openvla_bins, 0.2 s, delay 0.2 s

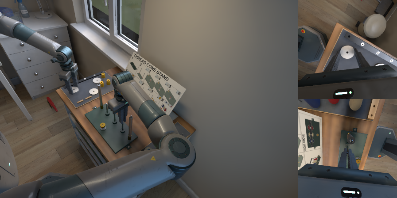R -133 106 817, -13 68 72, -72 44 -54, 7. L -491 -65 1054, -13 68 72, 17 -70 69, 56. Base. Camera 798, 13 -68 -72

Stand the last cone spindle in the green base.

128 130 129 128 128 128 0 128 128 128 128 128 128 92 128 128 128
